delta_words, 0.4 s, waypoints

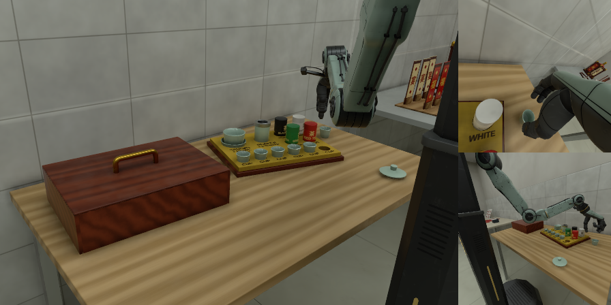R 367 445 1461, 1 100 2, 23 -3 97, 61, tips 19 16 148, 30 96 150, 8 96 150, -14 48 80. Base. Camera 555, 1 40 92, 100 -3 0

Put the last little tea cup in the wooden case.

R right 28 down 47 away 9 tipaway 0 open 1t500500500i501500500m500500500r500500500 B500500500
